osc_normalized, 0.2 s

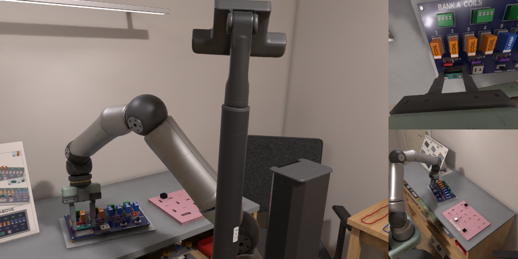R 448 248 51, -27 6 -96, -21 -98 0, 44. Base. Camera -530 623 625, 75 -61 -25, -62 -78 4

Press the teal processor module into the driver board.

[-0.006, 0.001, -0.046, 0.000, 0.000, 0.000, 0.38, 0.000, 0.000, 0.000]
